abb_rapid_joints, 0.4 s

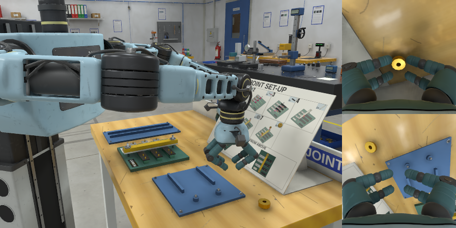R joints 89 -1 -100 65 93 -80 -133, 492 65 86, 0 0 -100, -94 -33 0, 19, tips 19 -18 109, 19 18 109, -19 17 109, -19 -17 109. L joints 86 78 -110 74 -84 67 103, 430 556 14, 0 0 -100, -33 95 0, 23, tips 19 20 108, 19 -19 108, -19 -19 108, -19 19 108. Torso joints 679. Base. Camera 533 -591 425, -28 92 -28, 96 28 -2
T_ROB_R: MoveAbsJ [88.7,-1.5,-99.8,64.9,93.0,-80.2,-133.1], vmax, fine, tool0;
T_ROB_R: g_MoveTo 18.9;
T_ROB_R: Set_thumb [18.6,-17.5,108.9];
T_ROB_R: Set_index [18.6,17.6,109.0];
T_ROB_R: Set_middle [-18.6,17.1,108.7];
T_ROB_R: Set_ring [-18.6,-17.5,108.8];
T_ROB_L: MoveAbsJ [85.9,78.4,-109.6,73.8,-83.7,67.0,103.3], vmax, fine, tool0;
T_ROB_L: g_MoveTo 22.6;
T_ROB_L: Set_thumb [18.5,19.7,108.0];
T_ROB_L: Set_index [18.6,-19.1,108.0];
T_ROB_L: Set_middle [-18.6,-19.2,107.9];
T_ROB_L: Set_ring [-18.6,19.2,108.2];
Set_torso [678.8];
Set_base [0.0,0.0,0.0];

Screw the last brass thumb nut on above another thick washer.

T_ROB_R: g_MoveTo 19.2;
T_ROB_R: Set_thumb [18.6,-17.6,109.5];
T_ROB_R: Set_index [18.6,17.9,109.1];
T_ROB_R: Set_middle [-18.6,17.3,108.9];
T_ROB_R: Set_ring [-18.6,-17.8,108.9];
T_ROB_L: MoveAbsJ [83.7,76.5,-110.3,71.8,-82.9,64.5,105.6], vmax, fine, tool0;
T_ROB_L: g_MoveTo 18.9;
T_ROB_L: Set_thumb [18.5,17.6,108.5];
T_ROB_L: Set_index [18.6,-16.1,107.3];
T_ROB_L: Set_middle [-18.6,-16.1,107.2];
T_ROB_L: Set_ring [-18.6,16.2,107.5];
Set_base [0.1,-0.1,0.0];
